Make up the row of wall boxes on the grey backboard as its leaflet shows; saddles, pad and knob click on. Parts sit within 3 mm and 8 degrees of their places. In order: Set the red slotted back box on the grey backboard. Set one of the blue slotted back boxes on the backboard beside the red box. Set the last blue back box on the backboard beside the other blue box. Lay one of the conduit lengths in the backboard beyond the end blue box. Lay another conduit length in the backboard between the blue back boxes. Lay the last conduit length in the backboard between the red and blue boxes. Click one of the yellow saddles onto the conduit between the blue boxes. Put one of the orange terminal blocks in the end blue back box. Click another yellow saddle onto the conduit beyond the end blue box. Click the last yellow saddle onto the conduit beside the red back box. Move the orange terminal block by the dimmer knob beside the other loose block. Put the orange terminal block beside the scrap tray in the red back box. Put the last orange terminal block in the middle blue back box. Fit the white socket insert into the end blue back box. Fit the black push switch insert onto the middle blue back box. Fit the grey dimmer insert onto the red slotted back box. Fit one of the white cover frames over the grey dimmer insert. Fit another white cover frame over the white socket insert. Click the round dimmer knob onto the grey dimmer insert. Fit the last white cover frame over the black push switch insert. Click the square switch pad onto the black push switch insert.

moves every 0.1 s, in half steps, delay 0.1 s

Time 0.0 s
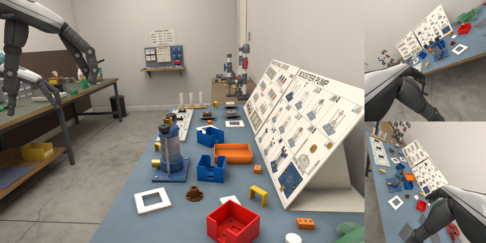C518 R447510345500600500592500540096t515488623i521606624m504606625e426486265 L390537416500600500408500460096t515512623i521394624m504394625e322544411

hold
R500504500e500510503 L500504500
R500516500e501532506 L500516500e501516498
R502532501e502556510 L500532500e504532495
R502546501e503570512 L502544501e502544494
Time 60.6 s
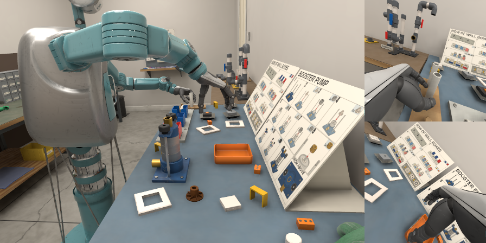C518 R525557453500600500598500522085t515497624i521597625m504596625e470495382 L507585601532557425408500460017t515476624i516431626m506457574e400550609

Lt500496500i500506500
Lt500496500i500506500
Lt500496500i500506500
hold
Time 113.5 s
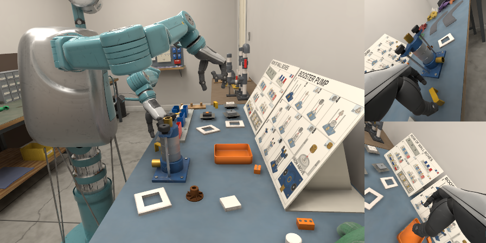C518 R525536453500600500598500522033t515513624i515580625m506544574e470501382 L473580450500600500431500572035t515488624i515419625m506457574e456535542

L500526500t500496500i500503500
L500518500500502500500t500494500i500505500
L500512500t500494500i500505500
Lt500495500i500505500
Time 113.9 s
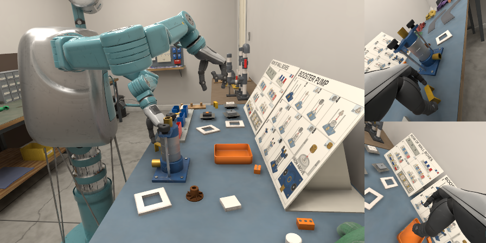C518 R525537453500600500598500522033t515513624i515580625m506544574e470501382 L473585450500600500431500572031t515485624i515421625m506457574e454540542

Li500504500
Lt500497500i500504500
Lt500497500i500504500
Lt500501500i500499500
Lt501484497i502515497m500500499
Lt503468490i504531490m500500497
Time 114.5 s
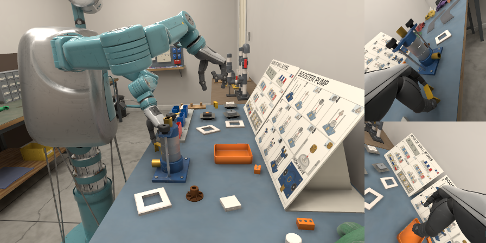C518 R525537453500600500598500522033t515513624i515580625m506544574e470501382 L473586450500600500431500573024t515480624i515426625m506457574e454540542

Lt505456482i506542481
Lm500500497
Lt505456481i506542480m500500497
Lt505457481m500500497
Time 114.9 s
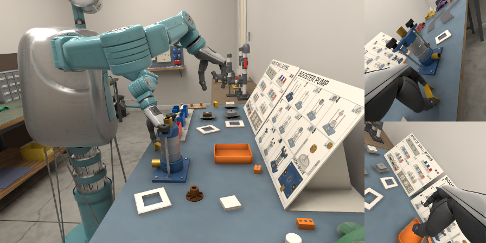C518 R525537453500600500598500522033t515513624i515580625m506544574e470501382 L473586450500600500431500573019t515477624i516428625m506457571e454540542

L500490500500498500500m500500497
L502470501
L507450508500494500500i507543480m500500497
L515440520500492500500
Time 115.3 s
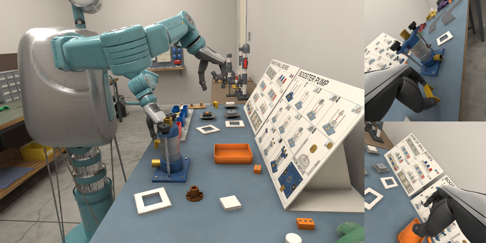C518 R525537453500600500598500522033t515513624i515580625m506544574e470501382 L473580451500600500430500571019t516477624i515428625m506456567e455538542

L530438537500488500500e521466528
L544444553500486500500m500499497e529448547
L553450568500486500500e531434561
L557454576500486500500e523440567
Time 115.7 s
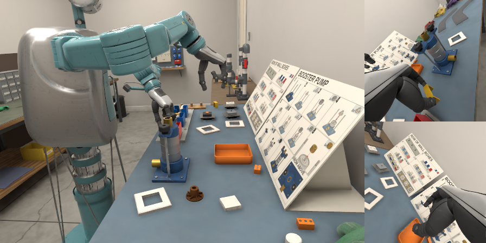C518 R525536453500600500598500522033t515513624i515580625m506544574e470501382 L481568461500600500424501565020t516477624i514428625m506456564e460528551

L556460584502486501500e509468569
L550466591502486501500e499486571
L542476598500484500500e491490578
L535484600500484500500
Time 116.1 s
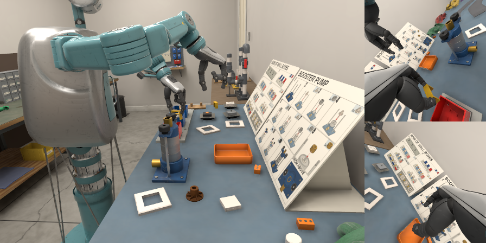C518 R525537453500600500598500522033t515513624i515580625m506544574e470501382 L492561480500600500417500556020t516477624i514428625m506455563e461523566

L527492604500484500500
L523498606500486500500
L520500606500486500500
L519500607502484501500
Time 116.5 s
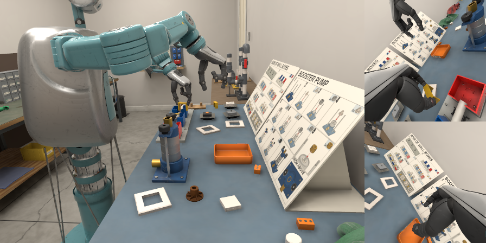C518 R525537453500600500598500522033t515513624i515580625m506544574e470501382 L497560502500600499411501547020t516477624i514428625m506455563e455523584

L517500606502484501500e460488576
L519500607502484501500
L516500608500486500500t504457481
L513504608500486500500
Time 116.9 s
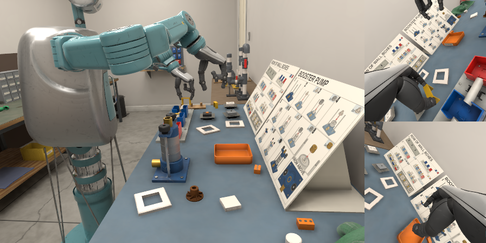C518 R525536453500600500598500522033t515513624i515580625m506544574e470501382 L500560522500600500407500537020t516477624i514428625m506455563e448522596

L506506607500484500500
L499510607502484501500
L489512606503484500500e434488557
L477516605503484500500e426486556
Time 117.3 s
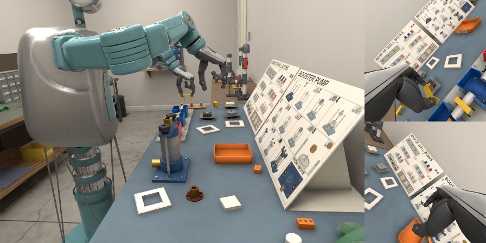C518 R525537453500600500598500522033t515513624i515580625m506544574e470501382 L501561545500600500404500527020t515477624i514428625m506455563e436521609

L472520598500486500500
L471524587500488500500
L476532568500488500500
L484542549500490500500
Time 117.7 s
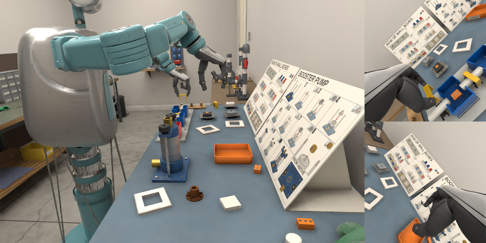C518 R525536453500600500598500522033t515513624i515580625m506544574e470501382 L495567566501600500401501516020t515477624i514428625m506455563e417519621

L490544528500492500500
L496540512502494501500
L499530504
L502518501500498500500t503457481
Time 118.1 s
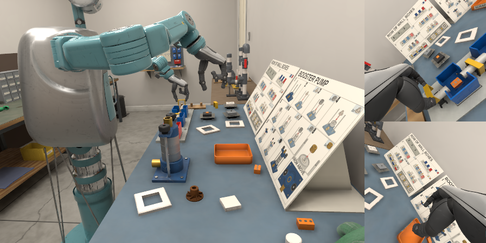C518 R525537453500600500598500522033t515513624i515580625m506544574e470501382 L494575570500600500401500512020t515477624i514428625m506455563e414521621

L500510500
hold
L500502500
hold
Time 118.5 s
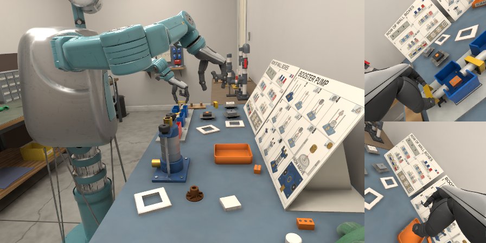C518 R525537453500600500598500522033t515513624i515580625m506544574e470501382 L494576570500600500401500511020t513477624i514428625m506455563e414522621

hold
hold
L500504497
L499510494
L499514494
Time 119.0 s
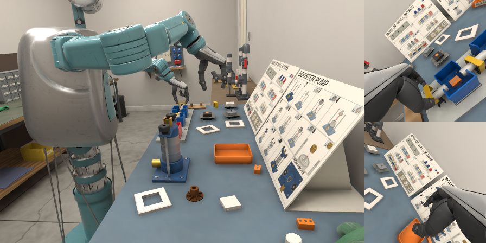C518 R525537453500600500598500522033t515513624i515580625m506544574e470501382 L494577570500600500401500511020t513477624i515428625m506455563e414522621

L500516497500500503500
L500516500
L500516500
L500514500
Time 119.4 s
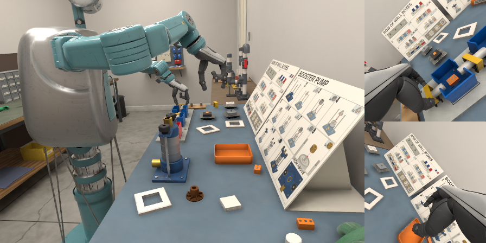C518 R525537453500600500598500522033t515513624i515580625m506544574e470501382 L494580569499600500401499511020t513477624i515428625m506455563e415524620

L500514500500498500500
L500512500
L500512500
L500512500t507458481
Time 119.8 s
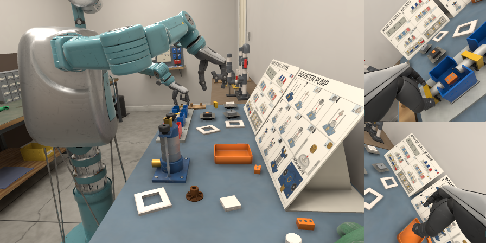C518 R525536453500600500598500522033t515513624i515580625m506544574e470501382 L494583569499600500401499510020t513477624i515428625m506455563e415525620

L500516500
L500520500
L499524502
L499526502
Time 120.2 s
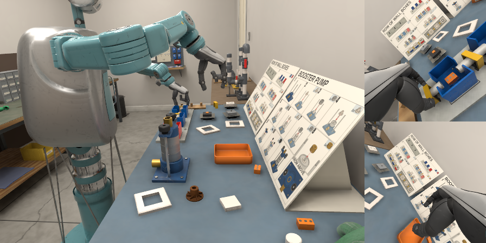C518 R524536453501600500598499522033t515513624i515580625m506544574e470501382 L494583569500600500401500510020t513477624i514429625m506455563e415525619

hold
L498526499
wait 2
L498516499
L498508499
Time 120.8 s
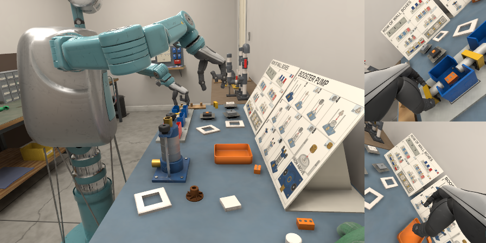C518 R524536453500600500598499522033t515513624i515580625m506544574e470501382 L494583569500600500401500510020t513478624i514429624m506455563e415526619

L498502499
L498496499e503490503
L498494499
L498494499
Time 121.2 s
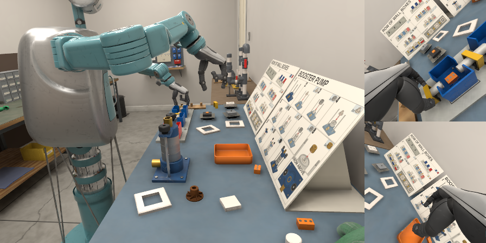C518 R525537453500600500598500522033t515513624i515580625m506544574e470501382 L494583570499600500401499510020t513477624i514429625m506455563e415524620

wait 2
Lt503477494i504523494
L500498497t500501500i500501500
Li500499500
Lt500501500i499499500
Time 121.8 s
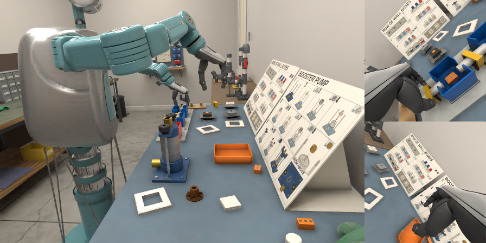C518 R525536453500600500598500522033t515513624i515580625m506544574e470501382 L494583570499600500401499510022t513479624i515427625m506455563e415524620

Lt500501500i500499500
L500500500t500502500i500499500
Lt501509500i500493500m500501504
Lt502507500i501492500m500500506
Lt502504500i501495500m500500506
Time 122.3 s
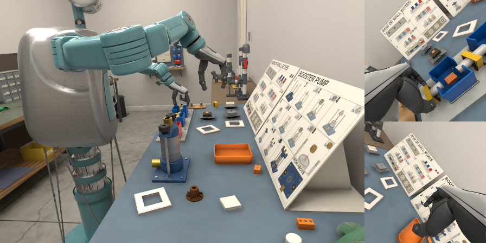C518 R525536453500600500598500522033t515513624i515580625m506544574e470501382 L493583569499600500401499510027t513482624i514424625m506456564e415524620

Li501500500m500500506
Lm500500505
L500490500t501501500i500500501m500501504
L500470500i500499500
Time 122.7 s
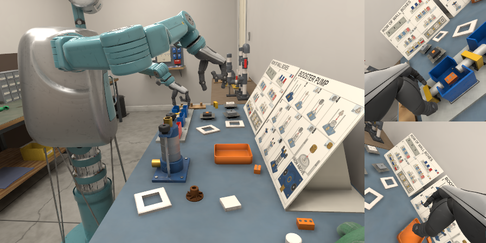C518 R525537453500600500598500522033t515513624i515580625m506544574e470501382 L493583569499600500401499510033t515486624i515420625m506456572e415524620

L500460500500498500500
L500464500499494502500m500500501
L502474501499486502500
L500486500499478502500
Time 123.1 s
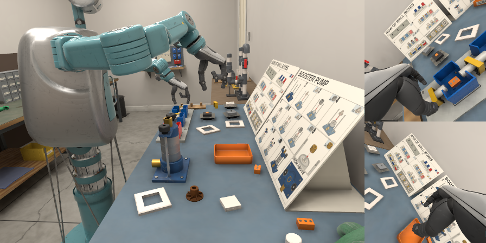C518 R525536453500600500598500522033t515513624i515580625m506544574e470501382 L494575569499600500400499507034t515487624i515419625m506457574e416522620

L500494500499472502500
L500496500500468503500
L500496500500464503500
L500496500499462502500
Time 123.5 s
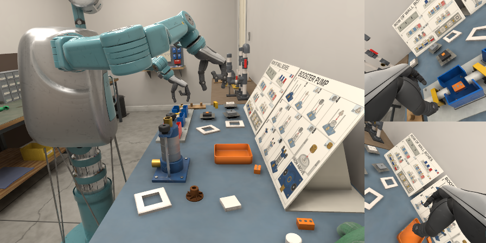C518 R525536453500600500598500522033t515513624i515580625m506544574e470501382 L494574569497600499401497486034t515487624i515419625m506457574e419523619

L500498500499462502500
L500496500499464504500
L500496500499464504500
L500496500500462503500e528502484
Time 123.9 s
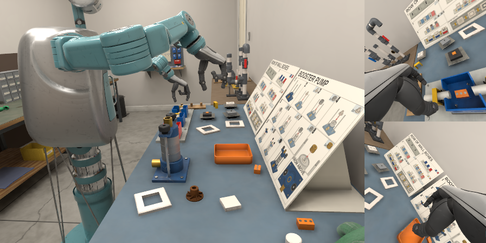C518 R525536453500600500598500522033t515513624i515580625m506544574e470501382 L493573569496600497409495460034t515487624i515419625m506457574e424526615

L500496500500462503500
L503496500499464502500
L502496501499464502500
L500496500500466503500
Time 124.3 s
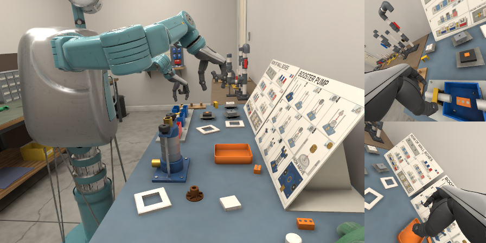C518 R525537453500600500598500522033t515513624i515580625m506544574e470501382 L494572569496600495423493437034t515487624i515419625m506457574e429527612

L500496500500470503500
L500498500499476502500
L500500500499480502500
L500498500499482502500
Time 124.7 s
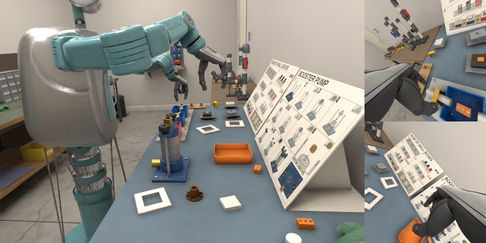C518 R525537453500600500598500522033t515513624i515580625m506544574e470501382 L493571569495600493438492422034t515487624i515419625m506457574e433529608

L500498500500486500500
hold
hold
hold
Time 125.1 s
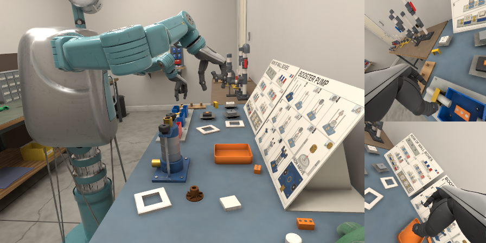C518 R525537453500600500598500522033t515513624i515580625m506544574e470501382 L494571569496600492444491417034t515487624i515419625m506457574e434529607

hold
B500501496
B501505484
B503511467
B505517451
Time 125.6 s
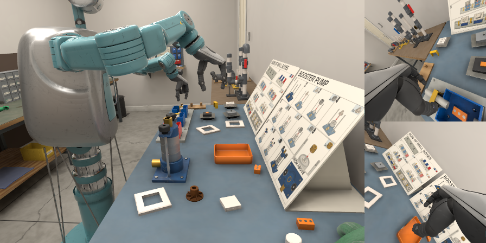C518 R523536448500600500599500517033t515513624i515580625m506544574e464501380 L497571566495600493440491420034t515487624i515419625m506457574e440529607

B506521441
B506523436
B506522436
B506520441
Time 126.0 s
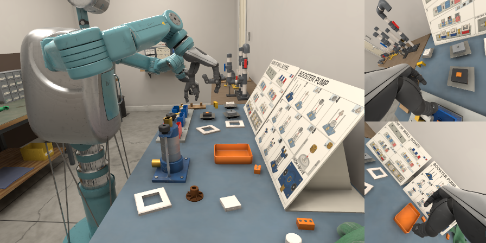C518 R513536433501600500600499498033t515513624i515580625m506544574e443501377 L511571553494600494426491433034t515487624i515419625m506457574e462529604

B505516452
B503511467
B501505484
hold
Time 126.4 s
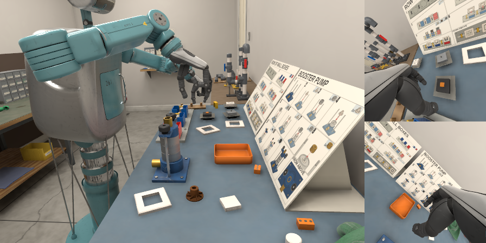C518 R507537425500600500599500487033t515513624i515580625m506544574e431501377 L518571545493600494419491442034t515487624i515419625m506457574e474529601

hold
hold
hold
L513494503500494500500
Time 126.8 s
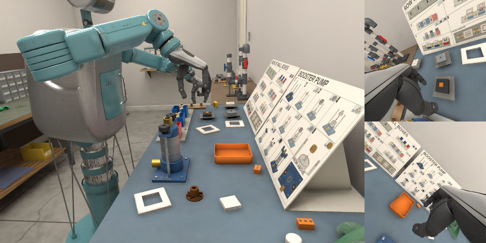C518 R507537425500600500599500487033t515513624i515580625m506544574e431501376 L517571545494600494419491441034t515487624i515419625m506457574e474529601

L529486505500486500500e516482487
L548478510503478500500e525462482
L559474516503472500500e530450478
L567472525503466500500e529446477
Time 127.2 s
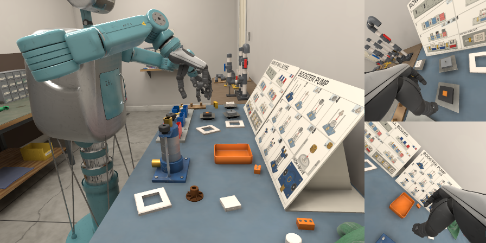C518 R507536425500600500599500487033t515513624i515580625m506544574e431501376 L526567547494600495429492430034t515487624i515419625m506457574e478523597

L570476538504464498500e523456478
L566480548503462497500
L560486559503462497500
L551492567504464498500
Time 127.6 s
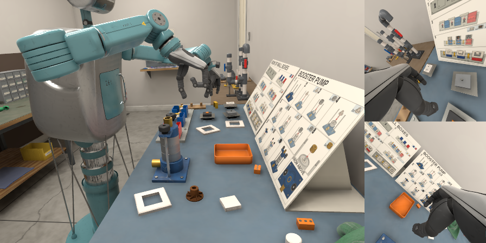C518 R507537425500600500599500487033t515513624i515580625m506544574e431501377 L540563557496600495450494413034t515487624i515419625m506457574e482516593

L542496575504464498500
L531502579504464498500
L523508583504462498500
L509516582504462498500e496498512
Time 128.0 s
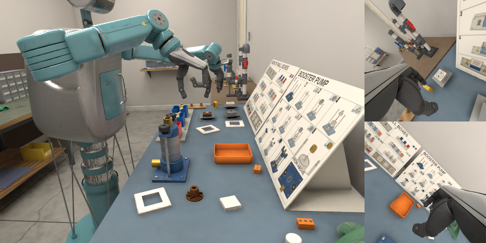C518 R507537425500600500599500487033t515513624i515580625m506544574e431501377 L548563573498600497475497403034t515487624i515419625m506457574e483515592

L493522579504464498500
L482528573504466498500
L478536562501466498500
L482542545501470498500
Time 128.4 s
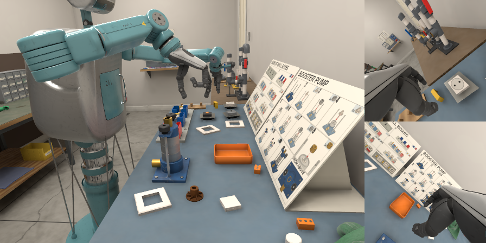C518 R507536425500600500599500487033t515513624i515580625m506544574e431501376 L545569589500600499501499400034t515487624i515419625m506457574e480517597

L488546524503478500500
L495538509503484500500
L497528503503488500500
L499520502500494500500
